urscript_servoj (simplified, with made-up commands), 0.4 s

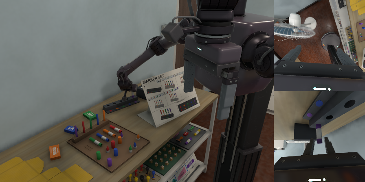R joints 8 64 -41 49 -55 -53 7, 190 -749 898, -45 -66 -60, 83 -56 0, 31. L joints -2 144 19 105 -84 55 119, 397 343 1416, 0 0 -100, 0 -100 0, 110. Torso joints 922. Base. Camera 670 701 1647, -30 -84 -44, -94 34 -1
right: servoj([0.1444, 1.1199, -0.7151, 0.8518, -0.9655, -0.9324, 0.1140])
right: rq_move(184)
left: servoj([-0.0348, 2.5155, 0.3243, 1.8303, -1.4645, 0.9661, 2.0704])
left: rq_move(0)
set_torso([0.922])
set_base([0.000, 0.000, 0.0000])

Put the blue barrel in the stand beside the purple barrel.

right: servoj([0.2000, 1.0753, -0.4890, 0.9499, -1.2169, -1.0042, 0.5254])
left: servoj([-0.0370, 2.5165, 0.3245, 1.8286, -1.4638, 0.9663, 2.0702])
